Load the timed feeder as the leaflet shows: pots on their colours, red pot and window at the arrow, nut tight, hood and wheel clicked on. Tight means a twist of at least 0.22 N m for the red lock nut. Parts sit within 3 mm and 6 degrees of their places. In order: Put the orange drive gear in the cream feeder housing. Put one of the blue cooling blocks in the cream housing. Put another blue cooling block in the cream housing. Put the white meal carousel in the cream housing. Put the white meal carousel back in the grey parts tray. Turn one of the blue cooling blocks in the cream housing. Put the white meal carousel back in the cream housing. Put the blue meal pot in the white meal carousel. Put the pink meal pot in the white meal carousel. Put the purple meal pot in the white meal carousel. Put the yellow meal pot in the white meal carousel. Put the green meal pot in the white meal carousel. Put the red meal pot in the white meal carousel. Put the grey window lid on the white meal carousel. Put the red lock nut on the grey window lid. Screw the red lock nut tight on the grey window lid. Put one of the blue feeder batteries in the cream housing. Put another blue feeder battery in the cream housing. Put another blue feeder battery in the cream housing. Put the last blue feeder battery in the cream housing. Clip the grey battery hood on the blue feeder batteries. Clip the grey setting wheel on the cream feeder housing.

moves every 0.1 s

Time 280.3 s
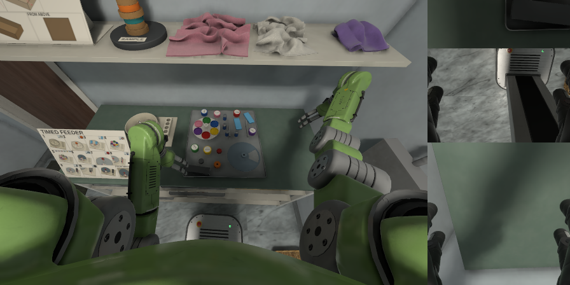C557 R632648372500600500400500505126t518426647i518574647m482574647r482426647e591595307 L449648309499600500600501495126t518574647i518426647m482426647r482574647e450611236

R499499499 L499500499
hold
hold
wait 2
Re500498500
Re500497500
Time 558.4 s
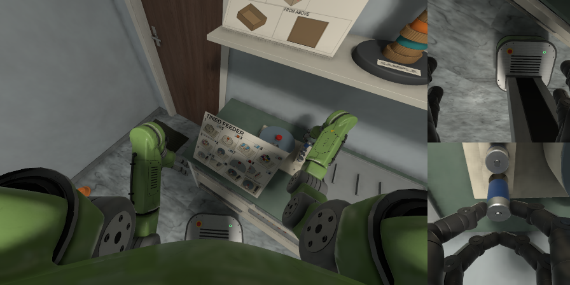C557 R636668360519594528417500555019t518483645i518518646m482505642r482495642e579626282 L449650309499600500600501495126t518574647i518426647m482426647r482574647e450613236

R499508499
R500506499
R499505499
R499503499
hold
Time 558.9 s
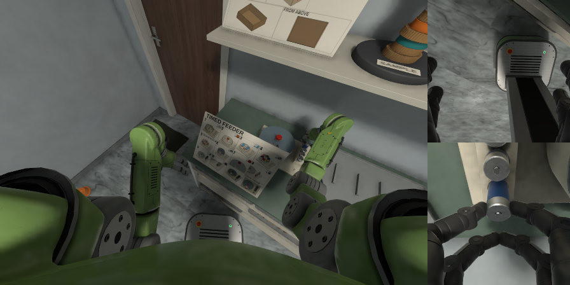C557 R636672361519594528417500555019t518483645i518518646m482505642r482495642e578627282 L449650309499600500600501495126t518574647i518426647m482426647r482574647e450613236

hold
hold
R499504499
R499509499
R499512499
R499510499
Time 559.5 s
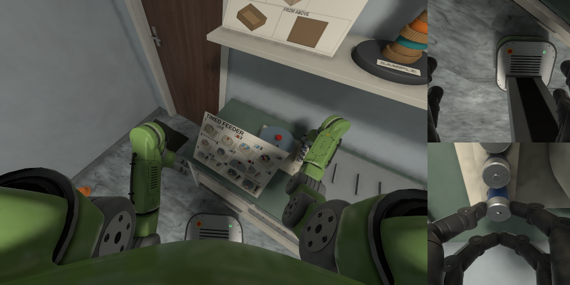C557 R635676360519594528417500555019t518483645i518518646m482505642r482495642e578628282 L449650309499600500600501495126t518574647i518426647m482426647r482574647e450613236

R499507499
R499505499
hold
R499500499
hold
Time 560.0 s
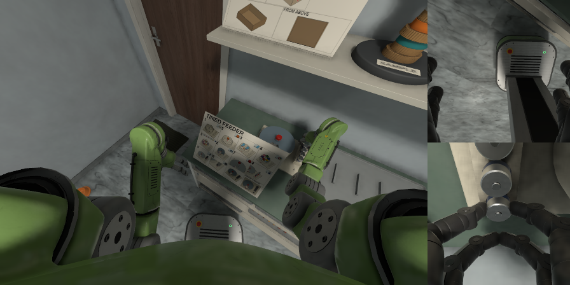C557 R636679360519594528417500555019t518483645i518518646m482505642r482495642e578628281 L449650309499600500600501495126t518574647i518426647m482426647r482574647e450613236

hold
Rt500512496i500483494m500491496r500509496
Rt500501500i500499500m500499500r500501500
Rt500499500i500501500m500501500r500499500
Rt500499500i500501500m500501500r500499500
Rt500498499i500501499m500502499r500498499
Rt500498499i500502499
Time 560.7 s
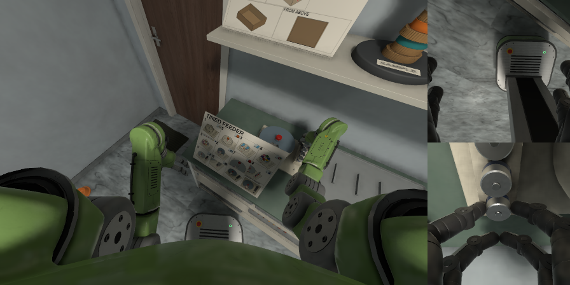C557 R635678360519594528417500555025t518480646i518520646m482508642r482492642e578628281 L449650309499600500600501495126t518574647i518426647m482426647r482574647e450613236

Rt500491500i500508500m500514502r500485502
Rt500486501i500514501m500522504r500478504
Rt500488501m500522504r500478504
Rm500515502r500485502
hold
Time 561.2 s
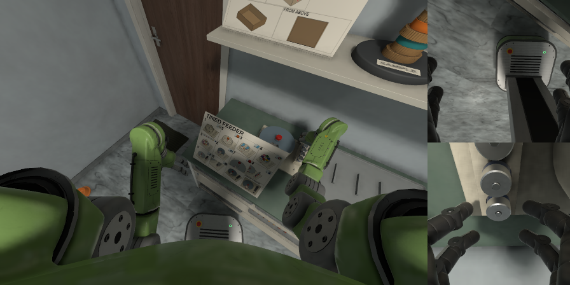C557 R635678360519594528417500555053t518465646i518534647m482532646r482468646e578628281 L449650309499600500600501495126t518574647i518426647m482426647r482574647e450613236

hold
R499494498m500502500
R499485496500499500500r500499500
R499479487499494500500i500501500
R499480473498487501500
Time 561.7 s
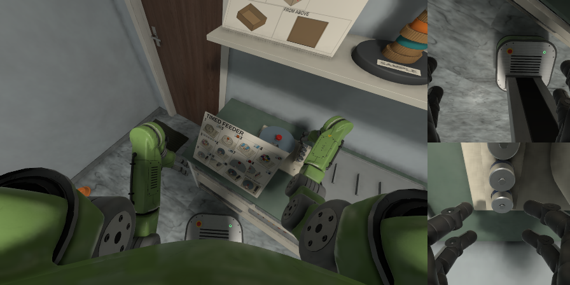C557 R635673357517594528414501551054t518465646i518535647m482535646r482466646e578628280 L449650309499600500600501495126t518574647i518426647m482426647r482574647e450613236

R498486458496480502500
R498493447495475502500
R497499442494472502500
R497503441494472502500
R497504441494473501500
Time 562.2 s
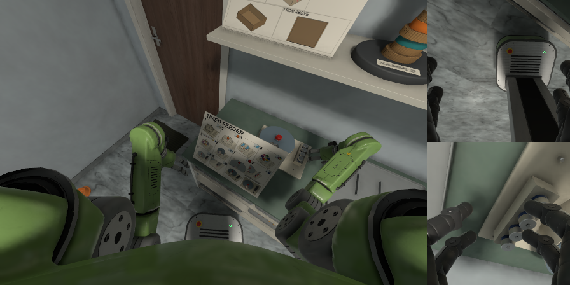C557 R634671330503597525400501508054t518465646i518535647m482535646r482466646e576632268 L449650309499600500600501495126t518574647i518426647m482426647r482574647e450613237

R497505441494474500500
R497505441494474500500
R496505441493475500500
R496505440493476499500
R496505441494477499500
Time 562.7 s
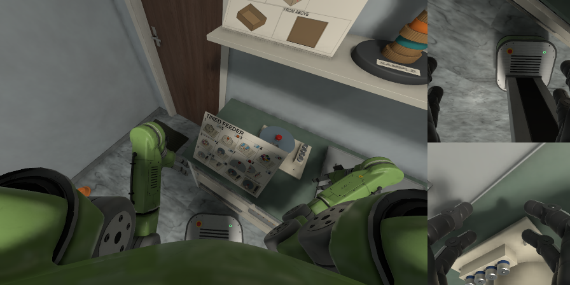C557 R633674300496599515406501465054t518465646i518535647m482535646r482466646e571633256 L449650309499600500600501495126t518574647i518426647m482426647r482574647e450613237

R497505441494478498500
R497505441494479498500
R496505441494480498500
R496505441494481497500
R496505443495483497500
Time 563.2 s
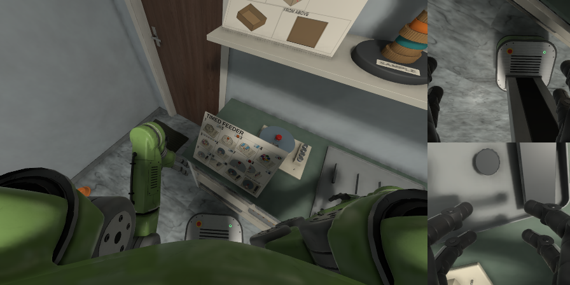C557 R631676270497600505424501435054t518465646i518535647m482535646r482466646e563632247 L449650309499600500600501495126t518574647i518426647m482426647r482574647e450613237

R496505448495485497500
R496506457496487497500
R497507467497490497500
R498507478498494499500
hold
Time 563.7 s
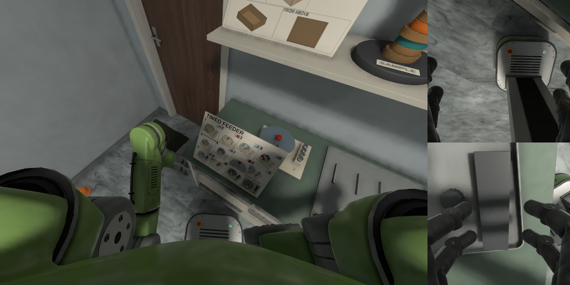C557 R630679253500600501437501422054t518465646i518535647m482535646r482466646e556632244 L449650309499600500600501495126t518574647i518426647m482426647r482574647e450613237

hold
R500500499499500499500
hold
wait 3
R500499500
hold
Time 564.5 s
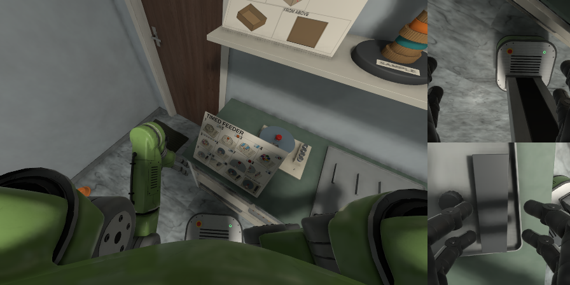C557 R630679252500600500437500422054t518465646i518535647m482535646r482466646e555632244 L449650309499600500600501495126t518574647i518426647m482426647r482574647e450613237

R501500500
hold
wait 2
R499500500t500505500i500494500m500495500r500505500
R500501501t500511500i500489500m500489500r500511500
R501502502t500512500i500488500m500488500r500512500
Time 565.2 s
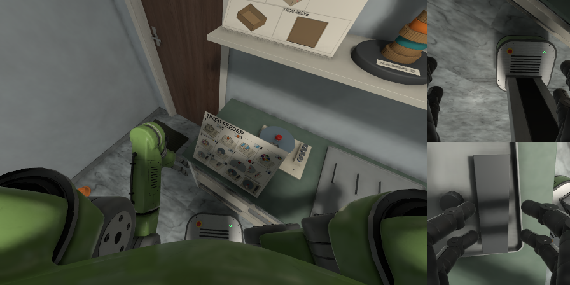C557 R631680253500600500437500422044t518470647i518530647m482530646r482470646e556632244 L449650309499600500600501495126t518574647i518426647m482426647r482574647e450613237

R501503502500501500500t500512500i500487500m500488500r500512500
Rt500511500i500488500m500489500r500511500
R500502501t500504499i500494498m500495499r500505499
R501502501t500511496i500484494m500485495r500515495
R501502500t500502500i500498500m500497500r500503500
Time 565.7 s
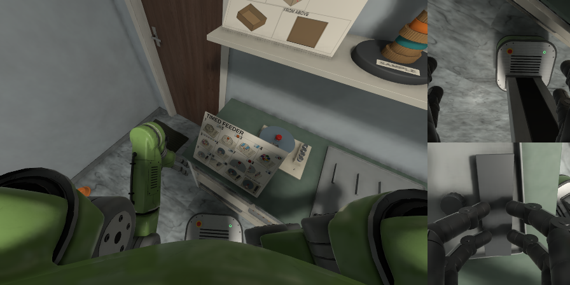C557 R631681254500600500436500423011t518486645i518513645m482514645r482486645e556633244 L449650309499600500600501495126t518574647i518426647m482426647r482574647e450613237

R500502500t500505499i500493498m500493498r500507498
R499502500t500497502i500505503m500504503r500496503
R500502500t500503499i500495499m500495499r500505499
R500502500500501501500t500498501i500504502m500503502r500496502
R499503500r500497501
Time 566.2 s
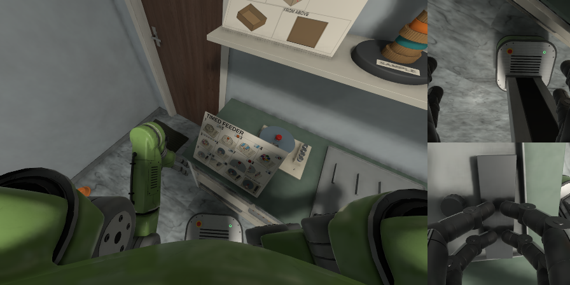C557 R632682254500600500436500423005t518489645i518509645m482510645r482490645e557633244 L449650309499600500600501495126t518574647i518426647m482426647r482574647e450613237

R499503500
R500505500
R501507499
R505506497m500501500
R510506495t500499501i500501501
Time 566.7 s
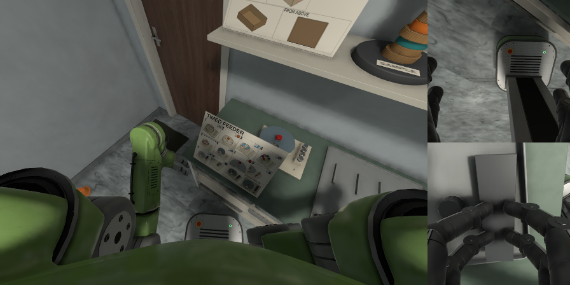C557 R633684254500600500436500424010t518487646i518513646m482513646r482487646e559634244 L450650309500600500600500495126t518574647i518426647m482426647r482574647e451613237

R514506494
R515506493t501498501i500502501m500501501r500499501
R514506493
R514506493m500501501r500498501
R514506493
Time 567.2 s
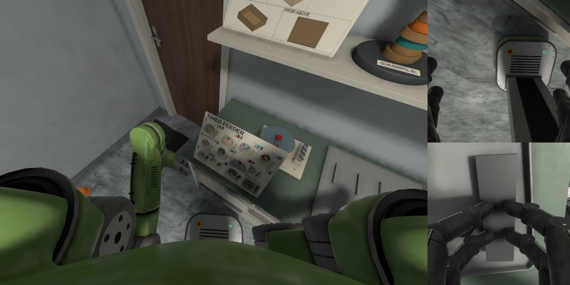C557 R640684251500600500436500424010t519487646i518513646m482514646r482487646e565633244 L450650309500600500600500495126t518574647i518426647m482426647r482574647e451613237

R514506492i500502501
R515506492t500497501m500502501
R514506493
R509505495r500497501
R503503497i500503501
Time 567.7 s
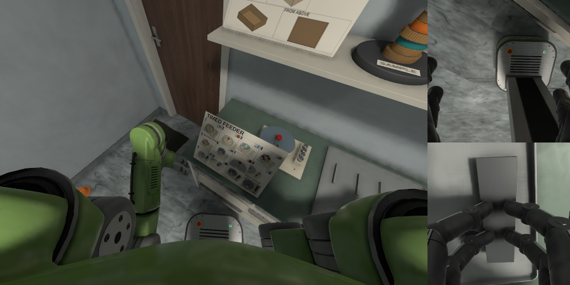C557 R646684248500600500436500423011t519487646i518513646m482513646r482487646e571632244 L450650309500600500600500495126t518574647i518426647m482426647r482574647e451613237

R500498499t500497502i500503502
R499492500t500497502
R500487500t500498501r500499501
R499485499t500501499i500499499m500499500r500501500
R499490499t500502499i500498499
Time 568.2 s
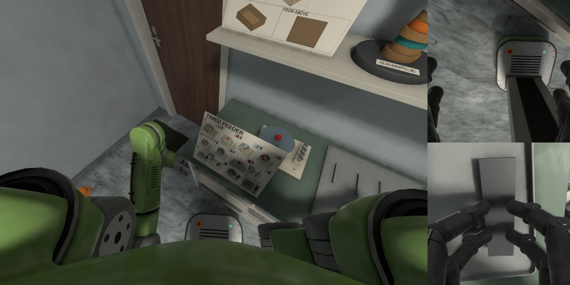C557 R646680248499600500436500423016t519484648i518516648m482515647r482485647e570630244 L449649309499600500600501495126t518574647i518426647m482426647r482574647e450613237

Rt500502499
hold
hold
Rt500495500i500505500m500505500r500496500
R499499500t500489500i500510500m500511500r500490500
Rt500485500i500515500m500516500r500485500
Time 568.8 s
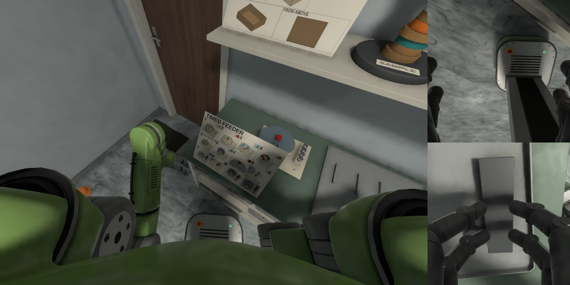C557 R646679248499600500436500423027t519478647i518521647m482521647r482479647e571630244 L449650309499600500600501495126t518574647i518426647m482426647r482574647e450613237

Rt500487500i500514500m500514500r500486500
hold
hold
hold
hold
R499504500
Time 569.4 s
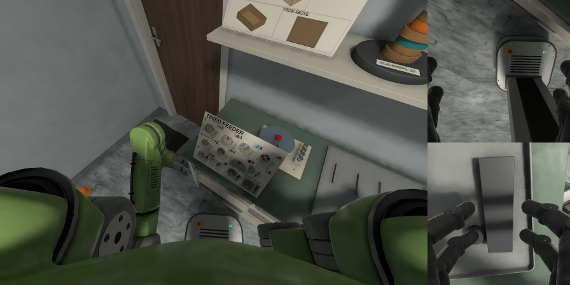C557 R646679248499600500436500423049t519468647i518533647m482532647r482468647e571630244 L449650309499600500600501495126t518574647i518426647m482426647r482574647e450613237

R498511500500499499500
R498517501
R499519501
R499516500
R499511500
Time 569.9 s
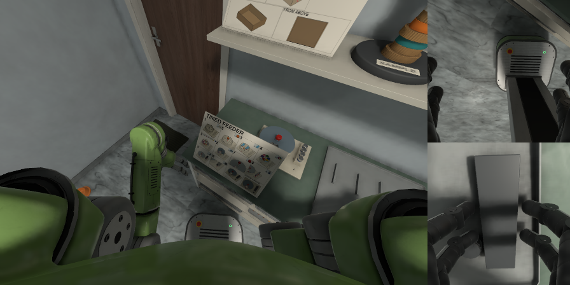C557 R645687248500600500436500423049t519468647i518533647m482532647r482468647e569633244 L449650309499600500600501495126t518574647i518426647m482426647r482574647e450613237

R499505499
hold
hold
hold
R499500500t500506500i500494500m500494500r500506500
Rt500510500
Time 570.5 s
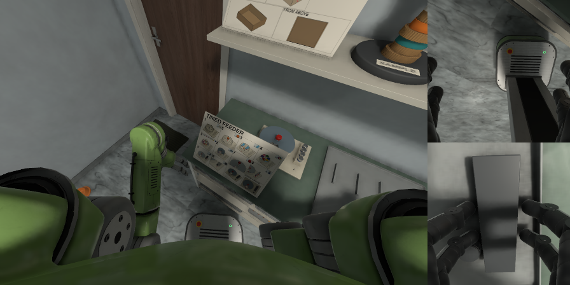C557 R645688248500600500436500423047t519469647i518532647m482531647r482469647e569633244 L449650309499600500600501495126t518574647i518426647m482426647r482574647e450613237

Rt500506500i500494500m500494500r500506500
Rt500505500i500494500m500494500r500506500
Rt500506498i500491497m500491497r500509497
Rt500517494i500476491m500477491r500523491
R500499500t500524490i500466485m500466485r500533485
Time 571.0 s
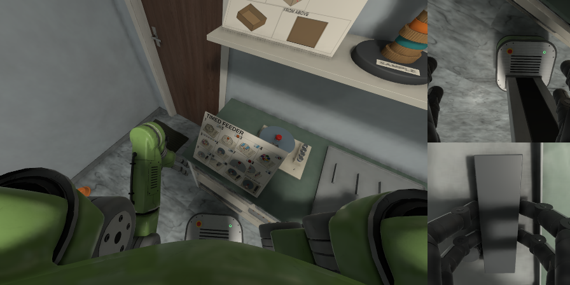C557 R645688248500600500436500423035t519475647i518526647m482526646r482475646e569633244 L449650309499600500600501495126t518574647i518426647m482426647r482574647e450613237

R500491500t500523491i500468487m500469487r500531487
R499483502500501500500m500469487
R498478514500506500500
R496478529500511500500
R495481543500517500500
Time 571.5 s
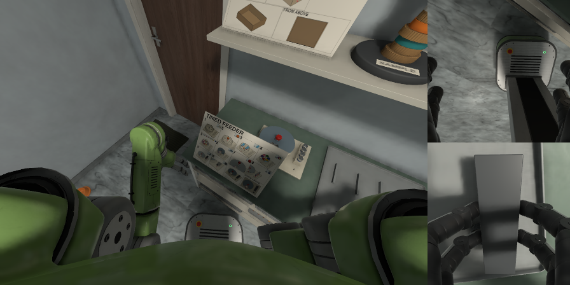C557 R645681254500600500430500428034t519476646i518526646m482525646r482476646e569632245 L449650309499600500600501495126t518574647i518426647m482426647r482574647e450613237

R494487552500521500500
R494489557500523500500
R494490558501524500500
R494489557501524500500
R494489557501525501500
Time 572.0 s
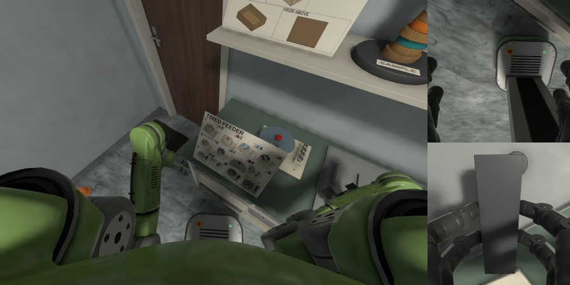C557 R642675282501600499408500461034t519476646i518526646m482525646r482476646e573631253 L449650309499600500600501495126t518574647i518426647m482426647r482574647e450613237

R494489557501525501500
R494489556501526500500
R493489557501526500500
R493489557501527500500
R494489557501528500500
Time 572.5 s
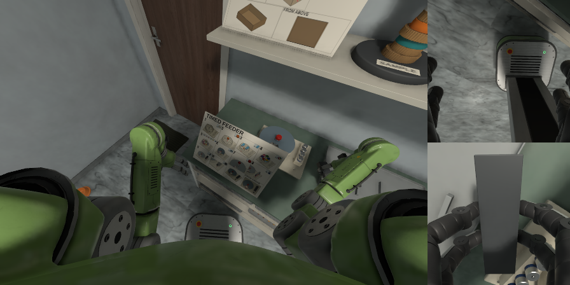C557 R639670312500600499400500507034t519476646i518526646m482525646r482476646e580627267 L449650309499600500600501495126t518574647i518426647m482426647r482574647e450613237

R494488555501528499500
R495489551501527499500
R495491545501524500500
R496495535501519500500
R497498525501514500500
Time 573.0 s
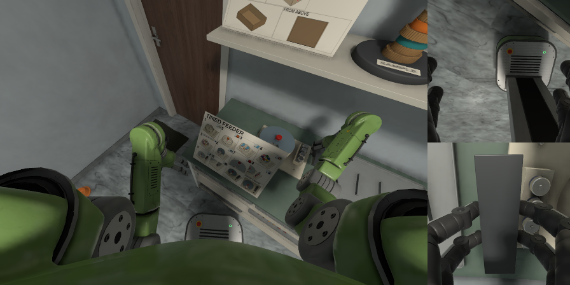C557 R636666337500600499413500549034t519476646i518526646m482525646r482476646e586621283 L449650309499600500600501495126t518574647i518426647m482426647r482574647e450613236

R498500513501508499500
hold
hold
R499499498501500500500
hold
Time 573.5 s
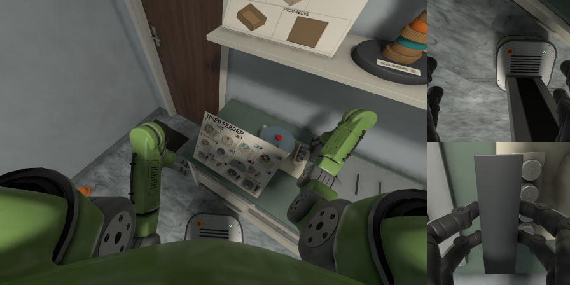C557 R636666341500600500417500555034t519476646i518526646m482525646r482476646e586620285 L449650309499600500600501495126t518574647i518426647m482426647r482574647e450613236

R498500500
R491502504
R483505509500499500500
R481507510
R483506509
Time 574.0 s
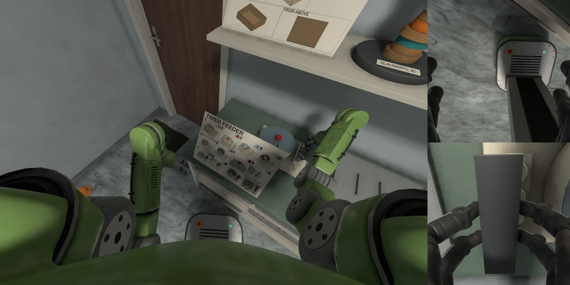C557 R631668344500600500416500555034t519476646i518526646m482525646r482476646e583621285 L449650309499600500600501495126t518574647i518426647m482426647r482574647e450613236

R487506507501499500500
R491506504
R494507502
R496507501
R498507500
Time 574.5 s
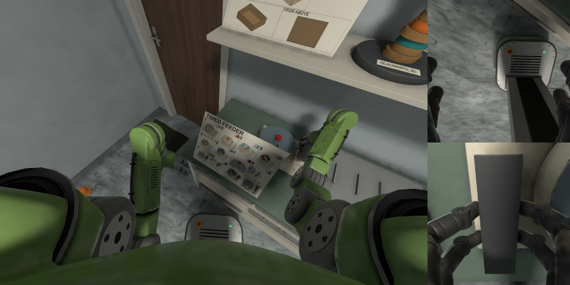C557 R627672347500600500416500554034t519476646i518526646m482525646r482476646e581623286 L449650309499600500600501495126t518574647i518426647m482426647r482574647e450613236

R499507500
R499508499
R499508499
R499507499
R499507499
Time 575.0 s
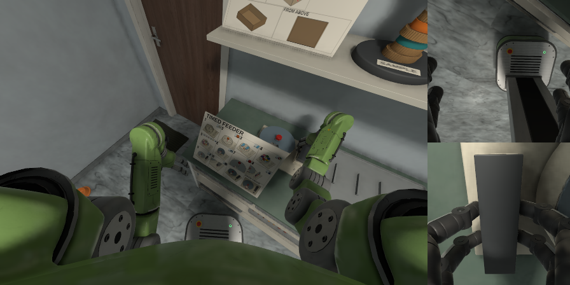C557 R627677347500600500416500554034t519476646i518526646m482525646r482476646e581624285 L449650309499600500600501495126t518574647i518426647m482426647r482574647e450613236

R499506499
R499504499
R499501499
hold
hold
R499503499
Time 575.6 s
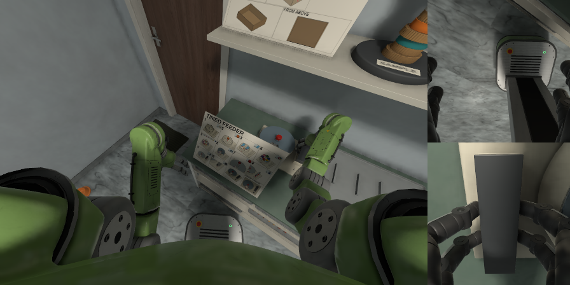C557 R627679347500600500416500554034t519476646i518526646m482525646r482476646e581624285 L449650309499600500600501495126t518574647i518426647m482426647r482574647e450613237

R499505499
R499507499
R499510499
R499512498
R499514498t500523490i500467486m500468487
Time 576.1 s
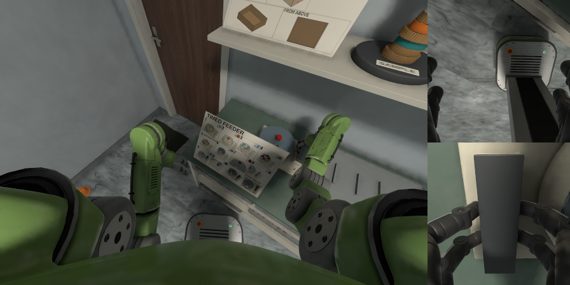C557 R628679348501600501416500554034t519476646i518526646m482525646r482476646e582624286 L450650309500600500600500495126t518574647i518426647m482426647r482574647e451613238

R499515499t500523491m500467486r500532486
R499516499t500524490i500466485m500466485r500533485
R499517499t500526489i500463483m500463483r500536483
R499516499t500527488i500462482m500462482r500537482
R499512499i500461482r500538481
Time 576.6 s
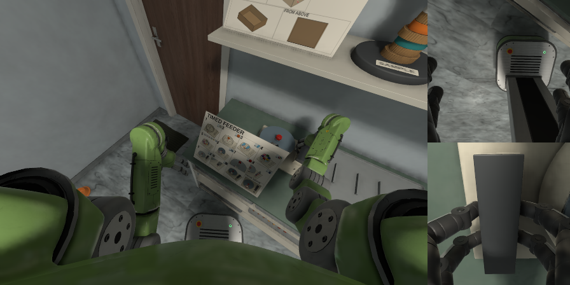C557 R628680348501600501416500554033t519477645i518526645m482525646r482476646e582624287 L450650310500600500600500495126t518574647i518426647m482426647r482574647e451613238

R499507499m500461481
R499503499
R499499499
R499497499
R499495499
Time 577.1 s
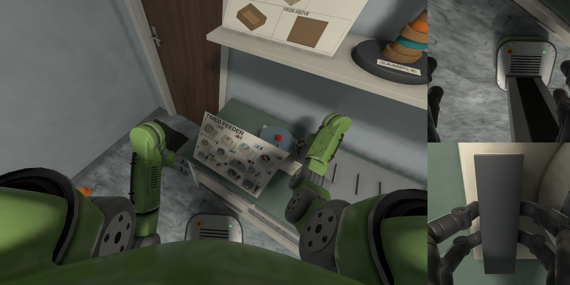C557 R627679347500600500416500554033t519477645i518526646m482525646r482476646e580624285 L449649309499600500600501495126t518574647i518426647m482426647r482574647e450613237

hold
R499495499
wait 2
R499496499500500500500t500514495i500478493m500479493r500521493
R499497499t500499500i500499500m500499500r500501500
R499498499i500501500m500501500r500499500
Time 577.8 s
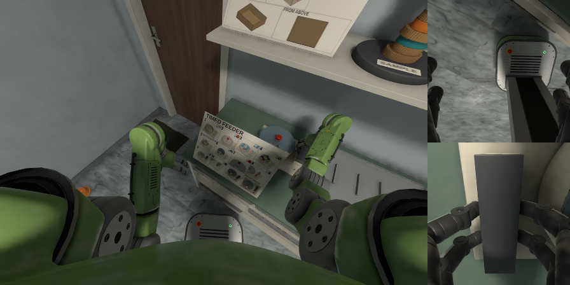C557 R626679347500600500416500554035t519475646i518527646m482526646r482475646e580624285 L449649309499600500600501495126t518574647i518426647m482426647r482574647e450613236

R499500499t500499500i500501500m500501500r500499500
R499500499t500499500i500501500m500501500r500499500
Rt500498500i500502500m500502500r500498500
Rt500494500i500505500m500505500r500494500
hold
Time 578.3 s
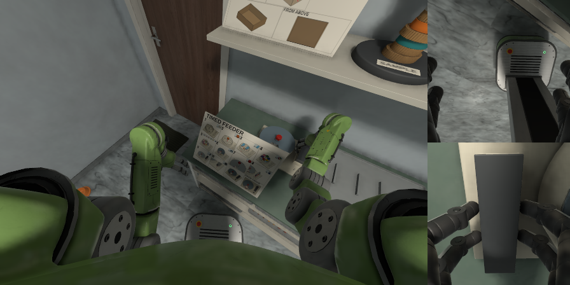C557 R627679347500600500416500554043t519471646i518530647m482530647r482471646e581624285 L449650309499600500600501495126t518574647i518426647m482426647r482574647e450613236

R500499498i500503500
R500497498i500501500
R500489498
R500481495500498500500t500499501
R502478483500491500500
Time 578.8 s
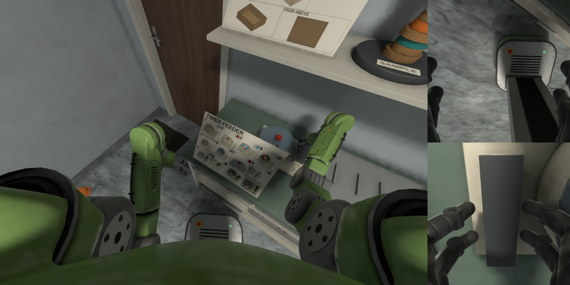C557 R627675346500600500415500553050t519467646i518533647m482533647r482467646e581624285 L449650309499600500600501495126t518574647i518426647m482426647r482574647e450613236

R504481468500484500500
R506489454501477500500
R508497446501473500500
R508503442500471500500
R508506442500472500500
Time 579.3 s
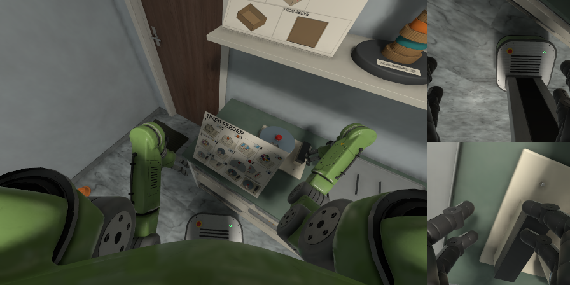C557 R631671324500600502401500517050t519467647i518533647m482533647r482467646e578629271 L449650309499600500600501495126t518574647i518426647m482426647r482574647e450613237

R508508443500473500500
R509509443500473500500
R509509443500474500500
R508509442500475500500
R508509443500476500500
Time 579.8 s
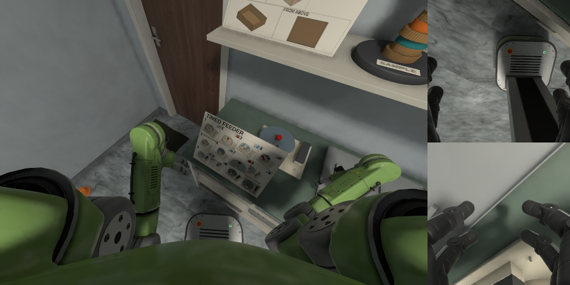C557 R636675295499600504405500470050t519467647i518533647m482533647r482467646e572632256 L449650309499600500600501495126t518574647i518426647m482426647r482574647e450613237

R508509444501477500500
R507508449500479500500
R506507455500482500500
R505508465500486500500
R504509474500490500500
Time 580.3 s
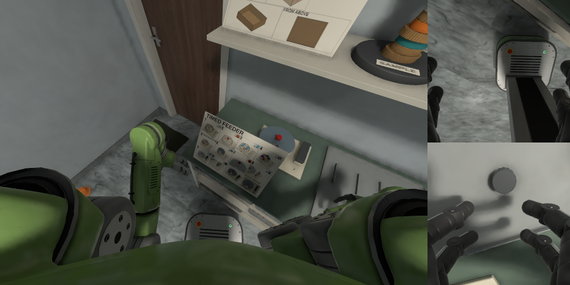C557 R640680271497600505420500439050t519467647i518533647m482533647r482467646e569633248 L449650309499600500600501495126t518574647i518426647m482426647r482574647e450613237

R502506486499495500500
hold
hold
hold
hold
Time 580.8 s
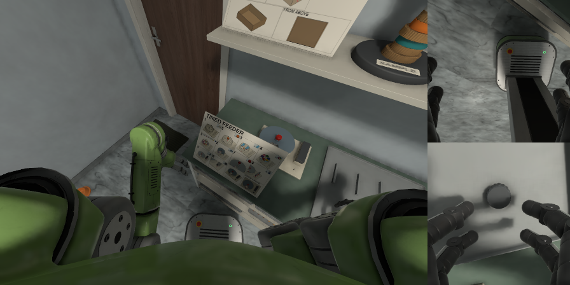C557 R640681268496600504423500436050t519467647i518533647m482533647r482467646e569633247 L449650309499600500600501495126t518574647i518426647m482426647r482574647e450613237

hold
R499505499
R499511499
R499514499
R499514500
